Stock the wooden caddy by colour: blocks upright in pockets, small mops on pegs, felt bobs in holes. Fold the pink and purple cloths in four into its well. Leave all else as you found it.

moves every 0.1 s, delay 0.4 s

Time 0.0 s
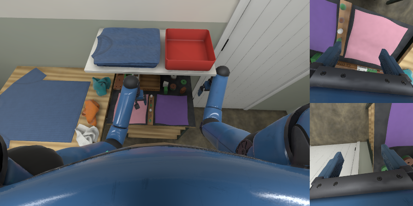C563 R591693364500600500400500493094e566643289 L472684340500600500400500493094e452649267 E496564

hold
L500503502501500500500
L499509505503500500500
L498517509505501500500
L498524513507502500500
L498528518509502501500
L498529523511501501488
L500524529511502500500
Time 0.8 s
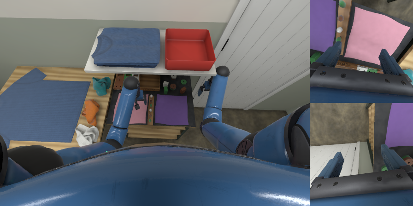C563 R591693364500600500400500493094e566643289 L471686342500600503400500493094e452649266 E496564

L502515536509503500490
L503507540508503500500
L504504541508502500492
L504502540507502500500
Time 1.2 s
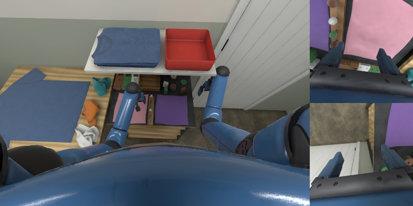C563 R591693365500600500400500493094e566643289 L471699351499599516400500496082e451649264 E496564

L504501536506503500496
L504500529506502500500
L503500522504501500500
L501500513503501500500
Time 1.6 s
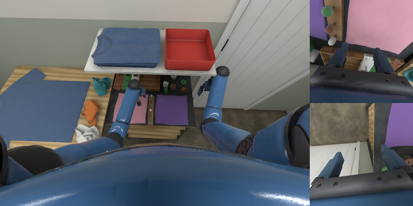C564 R590695361500600500400500493094e565644286 L471704366500596528400500500064e453647272 E496564

L500499505
hold
hold
hold
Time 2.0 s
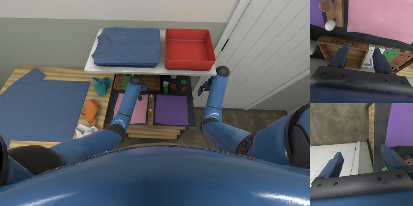C564 R590695361500600500400500493094e565644286 L473704376500594534400500503060e454645278 E496564

hold
L499500500 B500500499
L498500500 B500500498
L496500499500499500500 B500500497
L496500499 B500500496
L495500499500499500500 B500500496
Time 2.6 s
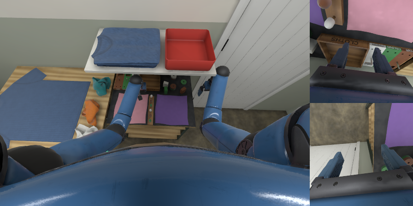C563 R591693365500600500400500493094e566643289 L473703380501594535400500503060e455643282 E496564

L494499498 B500500495
L493499498500499500500 B500500493
L492500499500498500500 B500500492
L491500498500498500500 B500500492
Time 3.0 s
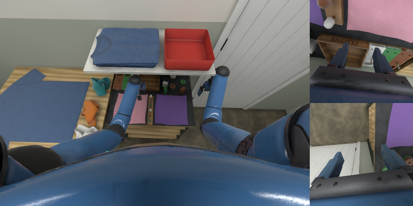C564 R590695361500600500400500493094e565644286 L471704376500594535400500502060e454645278 E496564

L491499498500498500500 B500500491
L490499498500498500500 B500500490
L488500497500498500500 B500500489
L488500496500498500500 B500500489
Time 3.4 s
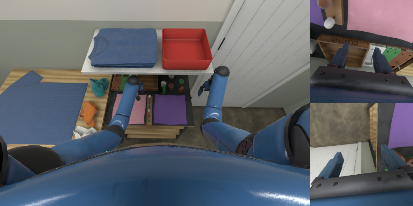C564 R591695361500600500400500493094e565644286 L469704376500594535400500500060e453645277 E496564

L487500496500497500500 B500500488
L486500496500497500500 B500500487
L486500496500497500500 B500500486
L485500496500497500500 B500500485
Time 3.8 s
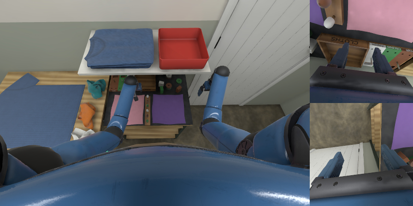C564 R591695361500600500400500493094e565644286 L464704375499594535400500498060e451646276 E496564

L484500495500497500500 B500500484
L483499495500497500500 B500500484
L482499494500497500500 B500500483
L482500494500496500500 B500500483
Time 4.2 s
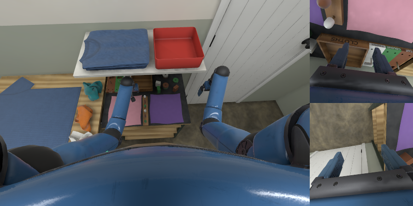C564 R591695361500600500400500493094e565644286 L459704373498594535400500493060e450647274 E496564

L482500493500496500500 B500500482
L481500493500496500500 B500500481
L481500492500496501500 B500500480
L481500491500496501500 B500500480
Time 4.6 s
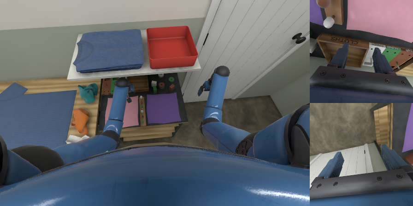C564 R592694363500600500400500494094e566643288 L452703374496594534401500489060e448647274 E496564

L480500491500496500500 B500500480
L479499491500496500500 B500500479
L479500490499496500500 B500500478
L479500490500495500500 B500500478
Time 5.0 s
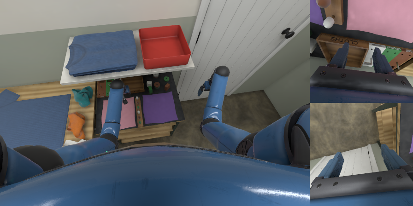C564 R593694363500600500400500495094e567643287 L444703371494594534401500483060e447648270 E496564

L478499490500495500500 B500500478
L478500488500495500500 B500500477
L479500487500495500500 B500500477
L478500487500496501500 B500500477
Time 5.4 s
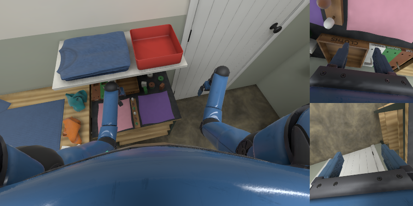C564 R591693361500600500400500494094e565643286 L434703365492594533403500477060e443649265 E496564

L478500487500496501500 B500500476
L478500486500495500500 B500500476
L478499486500495500500 B500500476
L478499485500495500500 B500500475
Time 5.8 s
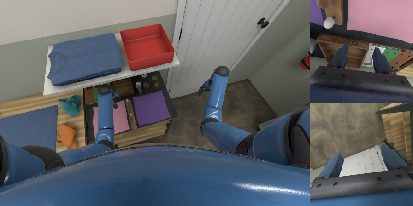C564 R595693361500600500400500494094e569643286 L428703360490594533405500470060e446649262 E496564

L479500484499495500500 B500500475
L479500484500495500500 B500500475
L479500484500495501500 B500500475
L479500483500495501500 B500500475
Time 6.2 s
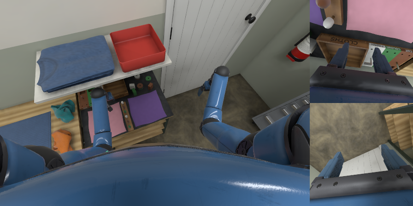C564 R595693361500600500400500494094e569643286 L419703355488594532407500464060e445650258 E496564

L479500483500494500500 B500500475
L480500483500494500500 B500500475
L480500482500495500500 B500500475
L480499482500495500500 B500500475
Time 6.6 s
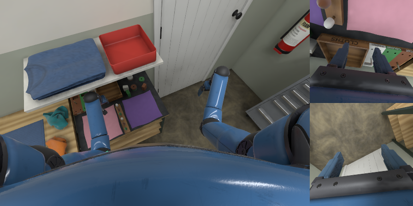C564 R593693360500600500400500495094e566643285 L407703348486594531409500458060e442651254 E496564

L481499482500495500500 B500500476
L482500481499495501500 B500500476
L482500480499495501500 B500500476
L482500481500495500500 B500500475
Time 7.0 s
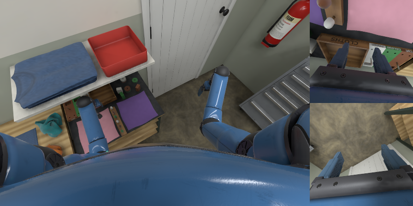C563 R587693362500600500400500494094e561642287 L392702341483594530414500450060e437650252 E496564

L483500481500495500500 B500500476
L483500480500495500500 B500500476
L484500480500495500500 B500500476
L485500481500495500500 B500500477
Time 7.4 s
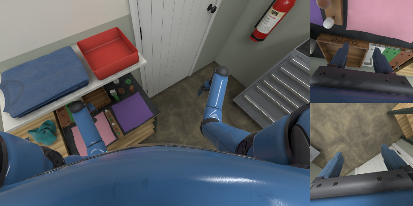C563 R589693361500600500400500495094e562642286 L384702333480594528418500443060e439651249 E496564

L485500481500496501500 B500500477
L486500481500496501500 B500500478
L486499480499495500500 B500500478
L487499480499495500500 B500500478
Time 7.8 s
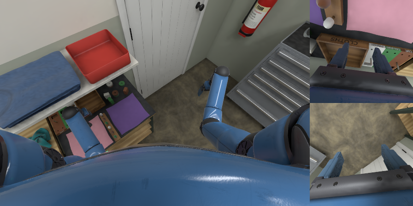C564 R597693362500600500400500495094e571643287 L385703324479594527422500437060e449651247 E496564

L487500481500496500500 B500500479
L488500482500496500500 B500500480
L489500482500496500500 B500500480
L490500482500496500500 B500500480
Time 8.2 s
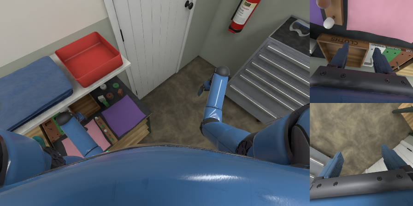C564 R591688360500600500400500495094e564638285 L373698314477594525426500432060e443646243 E496564

L490500483500496500500 B500500481
L490500483500496500500 B500500482
L491500483499496501500 B500500483
L492500484499497501500 B500500483
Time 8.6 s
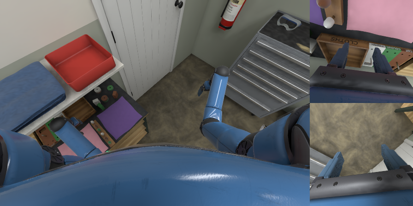C563 R594691365500600500400500495094e568641290 L371701311475594524431500428060e448649248 E496564

L492499485500497500500 B500500484
L493499485500497500500 B500500484
L493500485500497500500 B500500485
L493500486500497500500 B500500486
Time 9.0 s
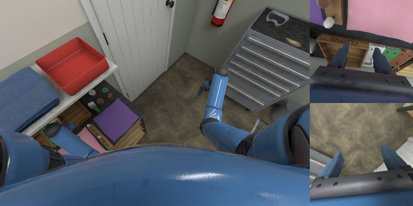C564 R592694362500600500400500494094e566643287 L365703300474594522435500424060e448652243 E496564

L494500487500497500500 B500500487
L495500488500497500500 B500500488
L495500489 B500500488
L495499490500498500500 B500500489
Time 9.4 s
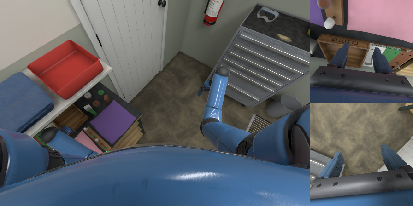C564 R592694362500600500400500494094e566643287 L362703293473594521439500421060e448652243 E496564

L496499490499498500500 B500500490
L497500491499498500500 B500500491
L497500492500498500500 B500500492
L497500493 B500500493
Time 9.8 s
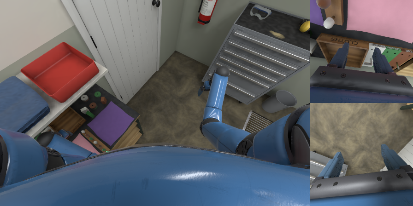C563 R596688365500600500400500495094e570638289 L363698291472594520442500419060e453646246 E496564

L497500493500499500500 B500500493
L498500494 B500500494
L499500495500499500500 B500500496
L499500496 B500500497
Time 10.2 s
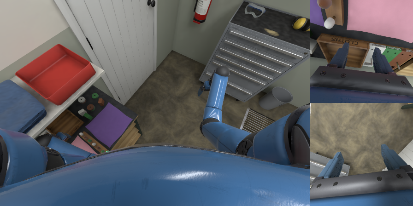C563 R596688365500600500400500494094e570638290 L362698286472594519445500417060e453646246 E496564

L499500497500499500500 B500500497
hold
L499499499 B500500499
hold
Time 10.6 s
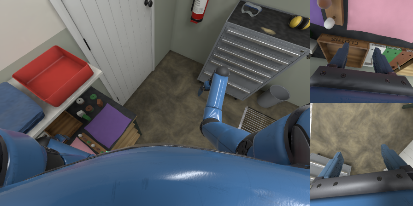C564 R592697358500600500400500494094e566646283 L357706277471594519445500416060e449655239 E496564

hold
hold
R500500500
R500502500 L500499500
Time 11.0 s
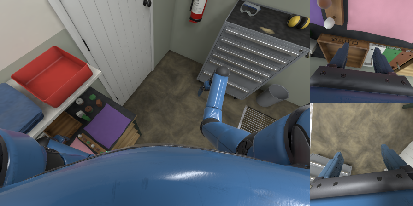C564 R592697358500600500400500494094e566646283 L357706276471594518446500416060e449655239 E496564

R500505500e500506500 Le500506500
R500508500e500510500 Le499510500
R500510500e500512500 Le499512500
R500512500e500512500 Le499512500
R500514500e500515500 Le498515501
R500516500e500517500 Le497517501
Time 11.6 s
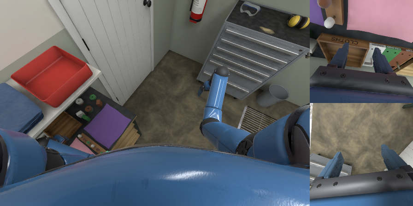C564 R592698358500600500400500494094e566647283 L357706276471594519446500416060e449655239 E496564

R500517500e500519500 L500499500e497519501
R500519500e500520500 Le496520501
R500520500e500521500 Le495521502
R500521500e500521500 Le495521502
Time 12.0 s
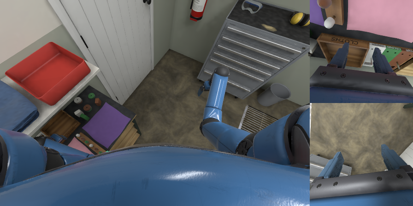C563 R591694363500600500400500494094e565644288 L356697281471594518446500416060e448652244 E496564

R500521500e500521500 Le494521502
R500521499e500521500 Le493521502
R500521499e500521500 Le493520503
R500520500e500520500 Le492520503
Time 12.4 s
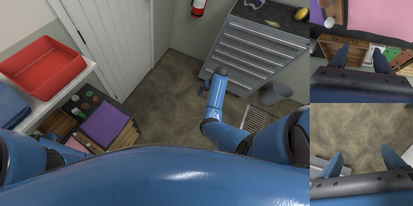C564 R591695361500600500400500494094e566645286 L356689278471594518447500415060e447653242 E496564

R500519500e500520500 Le492520503
R500517500e500519500 Le492519503
R500515500e500517500 Le492516503
R500514500e500514500 L500501500e493514502
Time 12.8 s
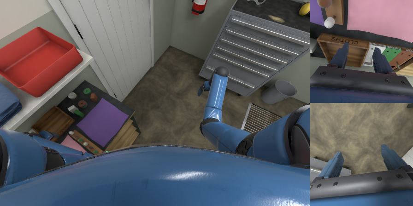C564 R591695363500600500400500493094e566644288 L357679279471594518447500415060e444653245 E496564

R500512500e500512500 Le494512502
R500509500e500509500 Le495509502
R500506500e500507500
R500504500e500504500
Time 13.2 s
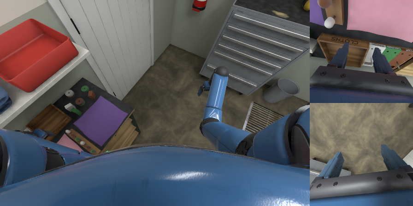C563 R589689366500600500400500494094e564638291 L354665283471594518447500415060e439647249 E496564

hold
hold
hold
E509497
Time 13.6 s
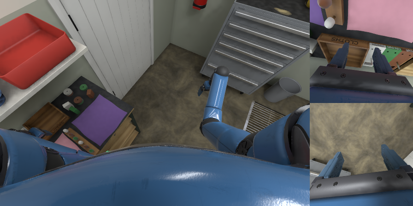C564 R591697359500600500400500493094e565647284 L356670276471594518447500415060e438655243 E496564

E533489
E566479
E598468
E623460
E635456
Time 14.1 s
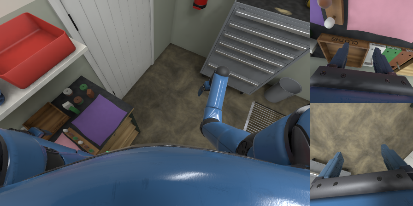C564 R591692363500600500400500493094e566642288 L356664279471594518447500415060e438650246 E497563

E632457
E614463
E584472
hold
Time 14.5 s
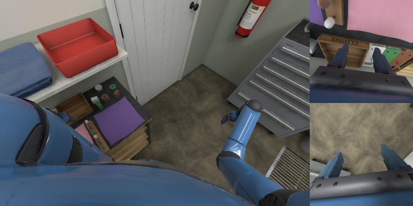C559 R625694328500600500403500524094e579644263 L377666318478594526424500435060e445652262 E517557

hold
hold
hold
hold
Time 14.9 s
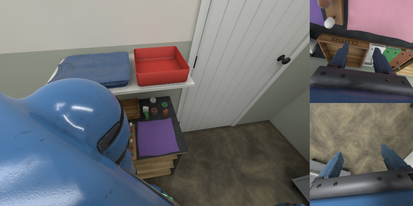C548 R650701242500600500429500571094e577650212 L433673364495594534401500484060e462658281 E547547

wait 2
L505501503500501500500
L512501507500502500500
L520502512499504500500
L526503515499505500500
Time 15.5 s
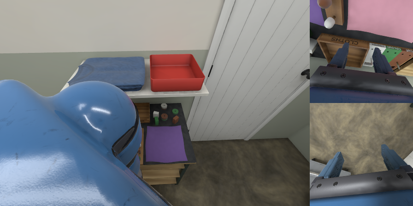C546 R659698229500600500438500578094e583648206 L457670374499594534400500495060e477656288 E552546

L531503517499506500500
L533503519499507500497
L534503520499507500500
L534503520499507500500
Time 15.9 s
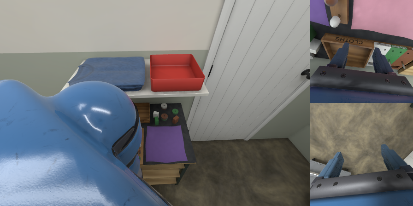C546 R659698229500600500438500578094e583648206 L462671377499594534400500499060e477656290 E552546

L535503519500507499500
L535503519500506499500
L534503520499506500500
L533503519499507500500
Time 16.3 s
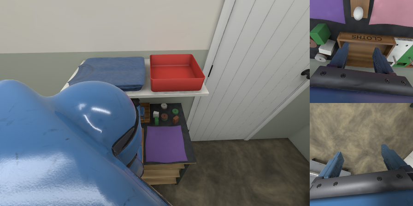C546 R659698228500600500438500578094e583648206 L476672385502595532400499508057e478655296 E552546

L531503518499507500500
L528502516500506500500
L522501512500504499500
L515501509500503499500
